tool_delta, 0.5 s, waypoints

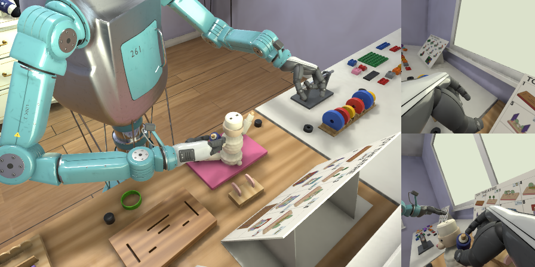R 28 562 577, 52 35 78, 85 -29 -44, 22, tips 15 21 124, 15 73 125, 6 43 73. L 337 509 714, 17 57 -80, -98 0 -21, 28, tips 15 -17 125, 15 -76 125, 6 -43 75. Base. Camera 1460, -1 68 73, 100 2 0

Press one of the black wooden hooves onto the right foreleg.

R500500465500500500505t500496500i500503500m500500500 L456517493494497505501t501500500i500500500m500500500
